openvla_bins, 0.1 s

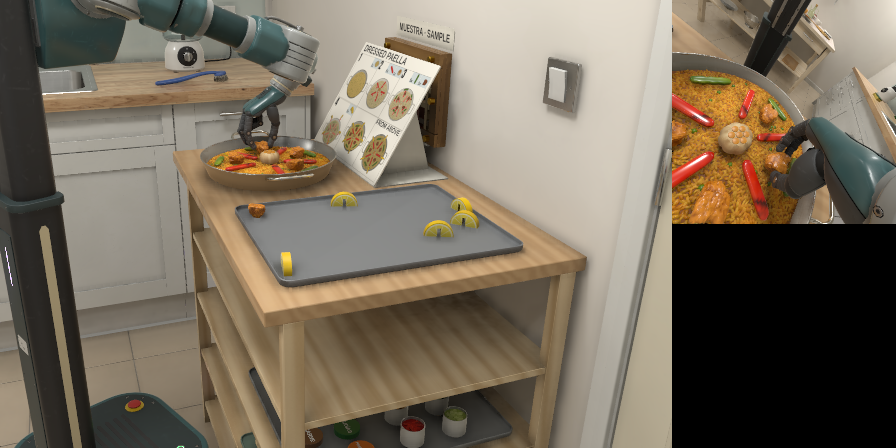R -186 -200 1715, -3 92 38, -94 11 -33, 27, tips 15 24 124, 24 66 125, 6 66 125, -10 42 57, -22 42 52. Base. Camera 519, 1 -92 -38

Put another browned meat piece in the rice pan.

128 128 128 128 128 128 33 128 125 129 128 129 128 128 131 130 128 128 128 128 128 128 128 128 128
